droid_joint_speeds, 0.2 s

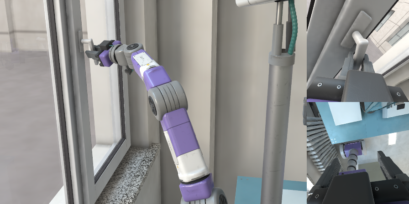R joints -1 26 20 66 -28 96 19, 483 -173 526, 0 0 -100, 0 -100 0, 94. L joints -5 10 -34 67 -85 32 98, 469 645 756, 48 87 -8, 81 -41 42, 23. Torso joints 415. Camera -1061 53 1153, 91 22 -35, 22 -97 -3

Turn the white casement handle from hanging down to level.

[0.00, -0.01, 0.00, 0.01, 0.00, 0.00, 0.00, 0.00, -0.11, 0.05, -0.15, 0.17, -0.97, -0.12, 1.64, 1.00, 0.000]
